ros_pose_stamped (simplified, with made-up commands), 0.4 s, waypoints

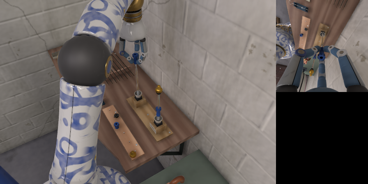R 454 262 237, -2 -2 -100, 94 -33 -1, 11, tips 0 -13 147, 11 6 147, -13 7 147. Camera 87 -256 699, 41 58 -70, 78 -62 -5
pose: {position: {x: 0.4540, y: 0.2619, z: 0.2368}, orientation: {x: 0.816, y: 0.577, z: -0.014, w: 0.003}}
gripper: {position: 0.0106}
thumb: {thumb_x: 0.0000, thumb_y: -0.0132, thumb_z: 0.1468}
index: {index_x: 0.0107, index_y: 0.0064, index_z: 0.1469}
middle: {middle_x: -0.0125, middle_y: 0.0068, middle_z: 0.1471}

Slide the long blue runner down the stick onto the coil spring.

pose: {position: {x: 0.4543, y: 0.2624, z: 0.2078}, orientation: {x: 0.817, y: 0.577, z: -0.017, w: 0.003}}
gripper: {position: 0.0000}
thumb: {thumb_x: 0.0000, thumb_y: -0.0095, thumb_z: 0.1454}
index: {index_x: 0.0064, index_y: 0.0040, index_z: 0.1448}
middle: {middle_x: -0.0079, middle_y: 0.0043, middle_z: 0.1445}
